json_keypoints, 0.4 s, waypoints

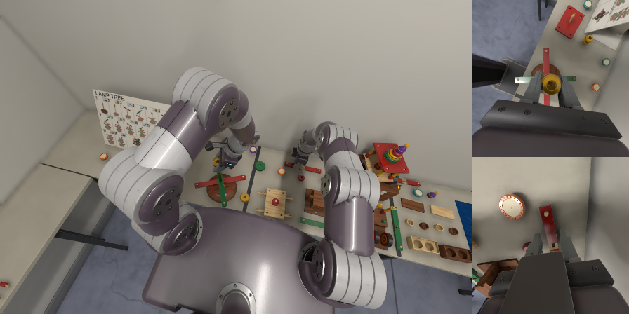R 544 -164 34, 0 0 -100, 100 0 0, 37. L 332 174 248, -12 45 -89, 97 26 0, 35. Base. Camera 8 17 916, 49 13 -86, 25 -97 0
{"right": {"points": [544.4, -164.3, 153.6, 515.9, -164.2, 33.6, 572.8, -164.1, 33.6]}, "left": {"points": [346.4, 120.4, 354.5, 358.5, 181.4, 248.3, 305.7, 167.1, 248.2]}, "base": [0.0, 0.0, 0.000]}

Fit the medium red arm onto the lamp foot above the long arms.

{"right": {"points": [545.4, -164.5, 135.6, 531.7, -164.4, 15.5, 559.3, -164.3, 15.6]}, "left": {"points": [345.3, 120.3, 323.0, 352.8, 179.8, 216.7, 309.4, 168.1, 216.6]}, "base": [0.0, 0.2, 0.000]}
